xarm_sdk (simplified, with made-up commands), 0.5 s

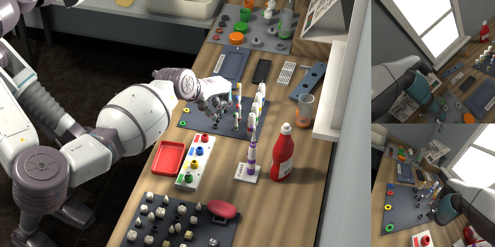R 608 207 76, 7 17 -98, 34 92 19, 0, tips 21 43 153, 25 69 154, 9 54 80. L 513 653 317, 0 0 -100, -100 0 0, 119, tips 21 13 152, 30 -130 154, 6 -130 154. Camera 1278 -934 1269, -41 60 -68, 83 55 -2
right.set_servo_cartesian([608.2, 206.9, 75.9, 169.1, 0.4, 159.4])
right.set_gripper_position(0)
right.move_thumb(21.2, 42.7, 152.7)
right.move_index(24.6, 68.8, 154.2)
right.move_middle(8.9, 54.1, 80.0)
left.set_servo_cartesian([513.2, 653.1, 317.1, -180.0, -0.1, -90.0])
left.set_gripper_position(850)
left.move_thumb(21.4, 13.5, 151.9)
left.move_index(29.9, -129.6, 153.6)
left.move_middle(5.7, -130.1, 154.5)

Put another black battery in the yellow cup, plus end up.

right.set_servo_cartesian([629.1, 84.1, 99.9, 171.8, 0.5, 153.8])
right.set_gripper_position(1)
right.move_thumb(22.4, 54.9, 148.4)
right.move_index(26.4, 57.6, 150.2)
right.move_middle(8.9, 55.1, 78.5)
left.set_servo_cartesian([513.1, 652.4, 317.7, -180.0, 0.0, -90.0])
